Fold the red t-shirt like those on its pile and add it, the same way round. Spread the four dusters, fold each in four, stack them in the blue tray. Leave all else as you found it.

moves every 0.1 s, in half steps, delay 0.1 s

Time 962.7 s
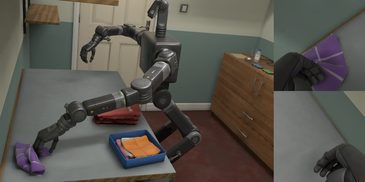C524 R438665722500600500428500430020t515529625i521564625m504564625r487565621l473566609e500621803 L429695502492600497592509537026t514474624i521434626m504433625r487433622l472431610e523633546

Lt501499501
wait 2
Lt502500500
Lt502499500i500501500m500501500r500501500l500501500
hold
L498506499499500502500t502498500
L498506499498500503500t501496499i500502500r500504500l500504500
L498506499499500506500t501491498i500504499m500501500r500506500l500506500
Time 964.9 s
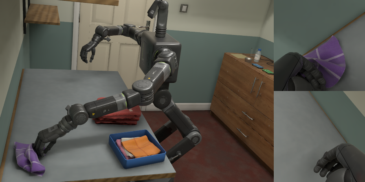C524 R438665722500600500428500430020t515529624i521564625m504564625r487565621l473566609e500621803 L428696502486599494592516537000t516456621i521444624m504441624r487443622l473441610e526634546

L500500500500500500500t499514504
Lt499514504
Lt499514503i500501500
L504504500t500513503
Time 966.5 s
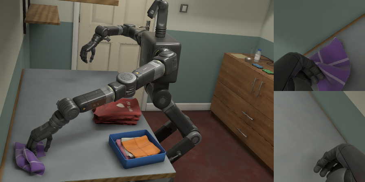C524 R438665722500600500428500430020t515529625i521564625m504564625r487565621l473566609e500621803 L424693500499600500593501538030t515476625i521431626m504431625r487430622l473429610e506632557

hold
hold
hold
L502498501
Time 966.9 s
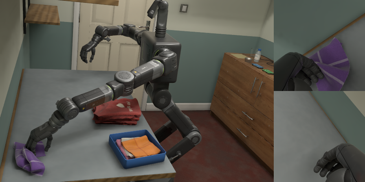C524 R438665722500600500428500430020t515529625i521564625m504564625r487565621l473566609e500621803 L424693500499600500593501538034t515478624i521429626m504429625r487429622l473427610e503631560

hold
R502502501 L502496501e516504484
R502512501e498518499 L502494501e532508470
R502522501e498530499 Le540514461
R503530499e497536501 Le536516463
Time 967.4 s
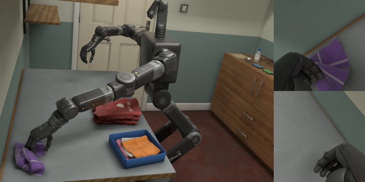C524 R438666722500600500428500430020t515529625i521564625m504564625r487565621l473566609e500622803 L424693500500600499593501538034t515478624i521429626m504429625r487429622l473427610e506632557

R502532501500500500500e497538501 Le532518466
R502534501e497540501 Le527520470
R502534501e497538501 Le521520476
R502530501e497532501 L502496501e517518480
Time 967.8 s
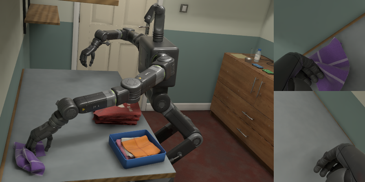C524 R438674722500600500428500430020t515529625i521564625m504564625r487565621l473566609e499632804 L424693500500600499593501538034t515478624i521429626m504429625r487429622l473427610e513637549

R502524501e499526502 L503498499e511516486
R502514501e500518500 Le506514490
Re501506503
hold
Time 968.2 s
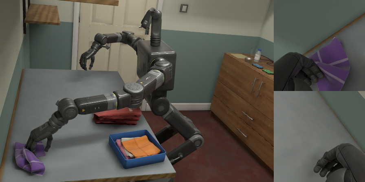C524 R438679722500600500428500430020t515529625i521564625m504564625r487565621l473566609e499635804 L424693500499600500593501538034t515478624i521429626m504429625r487429622l473427610e515640546

hold
hold
hold
R502500501
L501500503
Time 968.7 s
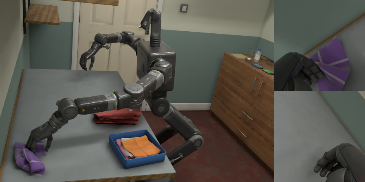C524 R438679722500600500428500430020t515529625i521564625m504564625r487565621l473566609e499635804 L424693500499600500593501538034t515478624i521429626m504429625r487429622l473427610e515640546

L503504506
L502506508501502498500
L504508505
L502508504
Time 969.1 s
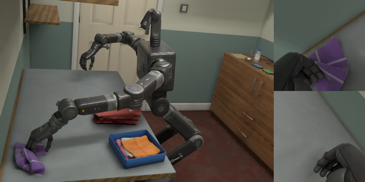C524 R438679722500600500428500430020t515529625i521564625m504564625r487565621l473566609e499635804 L424695501500600500593500537034t515478624i521429626m504429625r487429622l473427610e515640546

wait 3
L502500501
L502502501
L502506501
L502508501
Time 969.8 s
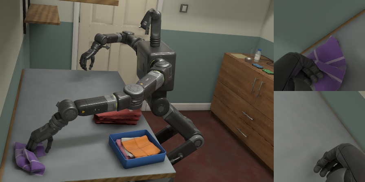C524 R438679722500600500428500430020t515529625i521564625m504564625r487565621l473566609e499635804 L424696501500600500593500537034t515478624i521429626m504429625r487429622l473427610e515641546

hold
Li500499499
L502508501
Li500499500
hold
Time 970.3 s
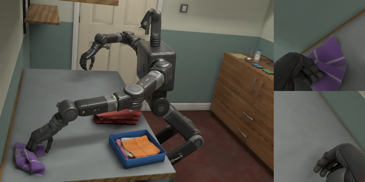C524 R438679722500600500428500430020t515529625i521564625m504564625r487565621l473566609e499635804 L424696501499600500593501537034t515478624i521429625m504429625r487429622l473427610e515641546

hold
Li500499500m500499500r500502500l500502500
L502508501500500500500t500495499i500501500m500501500r500504500l500504500
Lt501490499i500504500m500502500r500504500
Lt501483497i500507499m500504500
L502508501499500502500t501486497r500502500l500502500
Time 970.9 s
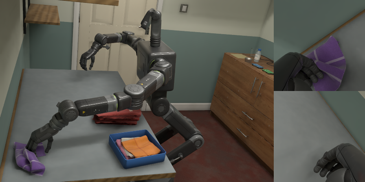C524 R438679722500600500428500430020t515529625i521564625m504564625r487565621l473566609e499635804 L424696501499600500593501537032t515476624i521429625m504429625r487432622l473430610e516641546

Lt501486496i500510498m500506499r500503500l500503500
Lt501491497i500509498m500506499r500504500l500504500
L505508503500500500500t501493498i500506499
Li500504499m500507499r500503500l500503500
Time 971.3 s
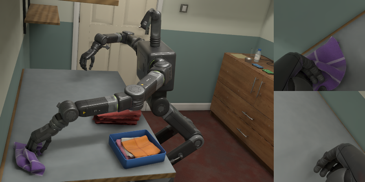C524 R438679722500600500428500430020t515529625i521564625m504564625r487565621l473566609e499635804 L424696501497600499593503537007t517457620i521439623m504432624r487436622l472434610e517642545

L506508501500500500500t500497499l500503500
Lt500496499i500504499m501506499r500502500
L506508501r500502500
Lm500506499l500501500
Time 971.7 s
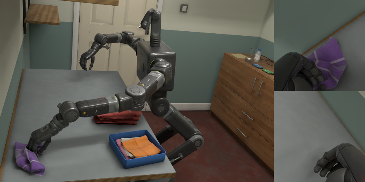C524 R438679722500600500428500430020t515529624i521564625m504564625r487565621l473566609e499635804 L424696501496600498593505537004t517456619i521440623m504435624r487438622l472437610e518642545

Li500504500r500502500l500502500
Lt499500500i500503500m500503500
Lt499502501i500502500
Lt499504502m500500501r500502500l500501500
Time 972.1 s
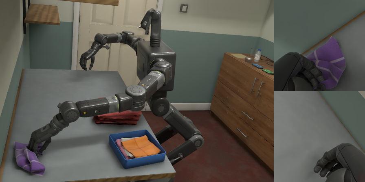C524 R438679722500600500428500430020t515529625i521564625m504564625r487565621l473566609e499635804 L424696501496600498593504537002t516457620i521440624m504439624r487441622l472439610e518642545

Lt499506503i500500501
Lt499506502l500501500
Lt500505502i500499501l500502500
Lm500500501r500501500
Lt500501502i500502501m500502501r500505500l500505500
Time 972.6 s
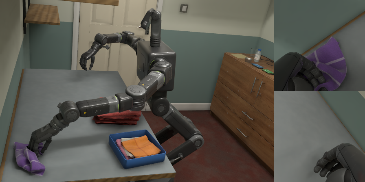C524 R438679722500600500428500430020t515529625i521564625m504564625r487565621l473566609e499635804 L424696501496600498593505537007t515462623i521440625m504439624r487442622l472441610e518642545

L504508500500500500500m500503501r500506500l500506500
L504508500499500502500t500500502i500503501m500504501r500506500l500506500
L506508501498500503500t500498501i500505500m500505500r500506500l500506499
L504508500498500503500t500497501i500506500m500506500r500505500l501505499
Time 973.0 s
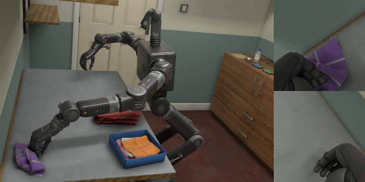C524 R438679722500600500428500430020t515529625i521564625m504564625r487565621l473566609e499635804 L424696501494600498593506537005t515461624i521442626m504441626r487449622l472447610e520642544

L504510500498500503500t500495500i500507499m500506499
L503508499t500494500i500508499m500506500
Li500504499m500506500
L503508499t499498499m500506500
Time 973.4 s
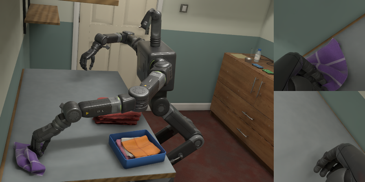C524 R438679722500600500428500430020t515529625i521564625m504564625r487565621l473566609e499635804 L424695501492600497592509537000t516460626i522445627m504447626r487453622l473451609e521642543

Lt500493498i499507498m500502499
Lt500483495i499513496m501506497
Lt501475491i498517494m501507496
Lt502472489i498518493m501508496
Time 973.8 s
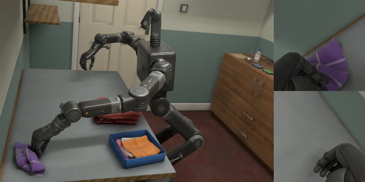C524 R438679722500600500428500430020t515529625i521564625m504564625r487565621l473566609e499635804 L424695501492600497592509537000t516460626i522446627m504449626r487453622l473451609e521642543

L500500500500500500500t502472489i498518493m501509496
L503498499
L505498503
L508490507t500472489i494517493
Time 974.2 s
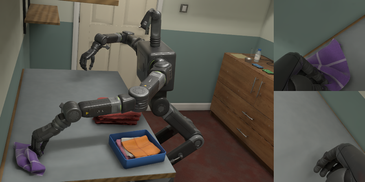C524 R438679722500600500428500430020t515529624i521564625m504564625r487565621l473566609e499635804 L424695501491600497592509537000t518458626i526447626m504451626r487453622l473451609e522642543

L507482509
L505476508498502503500
L505474508497502505500
L506474510498502508500
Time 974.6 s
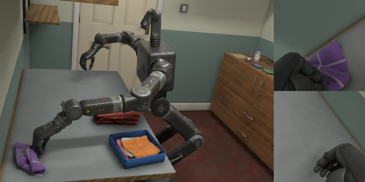C524 R438679722500600500428500430020t515529625i521564625m504564625r487565621l473566609e499635804 L425692502490599496593511536000t516457626i522446627m504451625r487453622l473451609e525640542

L507474511498504508500
L508476514498504508500
L507476511498502508500
L506480513498502508500
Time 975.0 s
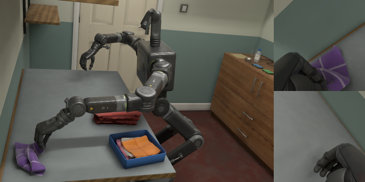C524 R438679722500600500428500430020t515529625i521564625m504564625r487565621l473566609e499635804 L426688504486599495593515535000t516457626i521446627m504452625r487453622l473451609e529639540

L505484512499502506500
L504490509498502503500
hold
hold
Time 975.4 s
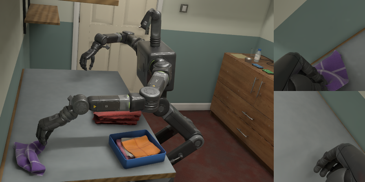C524 R438679722500600500428500430020t515529624i521564625m504564625r487565621l473566609e499635804 L427685506481598493592520533000t516457626i521446627m504452625r487453622l473451609e533639539

hold
R502494501 L502494501
R502480501499500502500e503490499 L502478501e500504504
R502462501e504478500 L502458501499500502500e499504509
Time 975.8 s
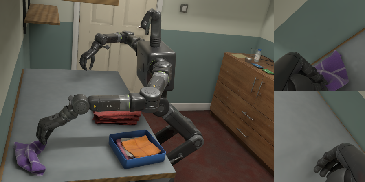C524 R438678722500600500428500430020t515529625i521564625m504564625r487565621l473566609e499635804 L427684506481598493592520533000t516457626i521446627m504452625r487453622l473451609e533639539

R503448502e503474499 L502444501e496500514
R503448502e499476497 L504446500e494496515
R502456501e500478496 L502454501e491492515
R500462500e499480495 L500462500e490490517
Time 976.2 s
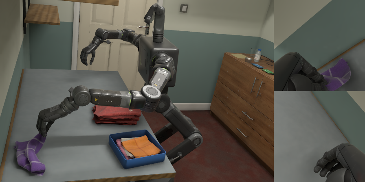C524 R438668722499600500428499430020t515529625i521564625m504564625r487565621l473566609e500629803 L427673506480598493592521533000t516457626i521446627m504452625r487453622l473451609e532638542

R499470502e500480496 L499472502e486492520
R499484502e500488496 L500488500e486504520
Re499498497 Le490510513
hold
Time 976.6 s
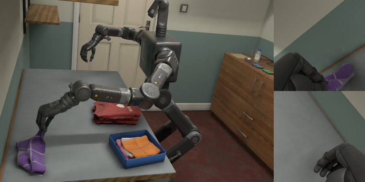C524 R438664722499600500428499430020t515529625i521564625m504564625r487565621l473566609e500627803 L427670506481598493592521533000t516457626i521446627m504452625r487453622l473451609e530637545

hold
R502498501500500500500 L502496501500500500500
L502496501
hold
hold
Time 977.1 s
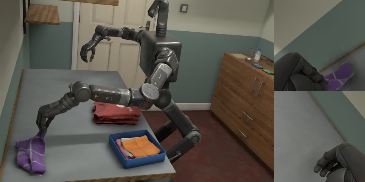C524 R438664722500600500428500430020t515529624i521564625m504564625r487565621l473566609e500627803 L427670506481598493592520533000t516457626i521446627m504452625r487453622l473451609e530639546

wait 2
L503482511499502502500
Rm500501500r500501500l500501500 L507468520499506506500
L508458526498508508500
Rt500499500i500501500l500501500 L507456527497508510500
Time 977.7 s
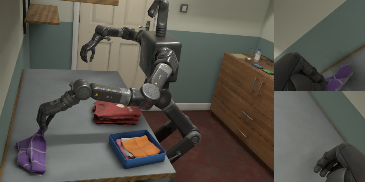C524 R438664722500600500428500430020t515529624i521564625m504565625r487565621l473567609e500627803 L427666508478597493592523531000t516457626i521446627m504452625r487453622l473451609e533638544

Rl500501500 L507454532498508511500
Ri500502500m500501500r500501500l500501500 L506452534498508511500
Rt500499500i500501500 L505450538498510511500
Rt500499500i500501500m500501500r500501500l500501500 L504450540497510512500
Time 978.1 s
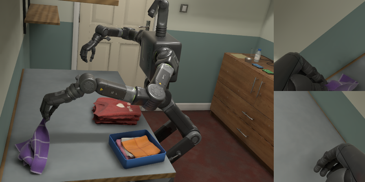C524 R438664722500600500428500430022t515528624i521566625m504565625r487566621l473568609e500627803 L428657515471595492592530525000t516457626i521446627m504452625r487453622l473451609e538637542

Rm500501500 L505450543497510512500
Rt500498500i500501500m500501500r500501500l500501500 L503452546497510512500
Rt500499500l500501500 L502452548497512512500
Rt500498500i500501500m500501500r500501500l500502500 L500454551497512512500
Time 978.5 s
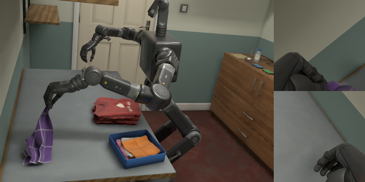C524 R438664722500600500428500430025t515527624i521567625m504567625r487567622l473569609e500627803 L429647523462592493591539518000t516458626i521446627m504452625r487453622l473451609e543636541

Rt500499500i500501500l500501500 L498456555498512511500
Ri500501500m500501500r500501500l500501500 L497458556499510509500
Ri500501500m500501500 L495456560499510509500i498519493
R498498499t500499500i500501500m500501500r500501500l500501500 L492458565499512509500
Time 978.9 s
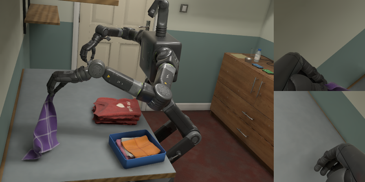C524 R438664722500600500428500430027t515526624i521568625m504567625r487568622l473570609e500627803 L428640533456590494589545511000t516458626i521446627m504452625r487453622l473451609e544635541

R491498495497506498500m500501500r500501500 L490460568501512510500e490496501
R485496491492514493500t500498500i500501500m500501500r500502500l500502500 L489460570501512510500e486494501
R480496486491518492500r500501500 L488460572501510510500
R477496484489520491500i500501500m500501500r500501500 L487462576501512510500
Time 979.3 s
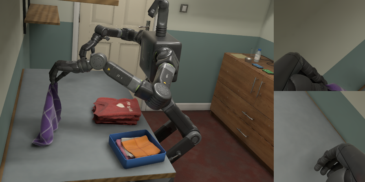C524 R436664721502600496424499435029t515525624i521569625m504569625r487570622l473572609e497631801 L426630549449586499586551503000t516458626i521447626m504452625r487453622l473451609e541635541

R475496483486522492500i500501500 L486466578499512509500
R474494480486524492500t500499500i500501500m500502500r500501500l500501500 L487466576499512509500
R476496479487526490500i500501500 L489468577501512510500
R474496480486526489500t501498500i500501500r500501500 L492468577501510510500
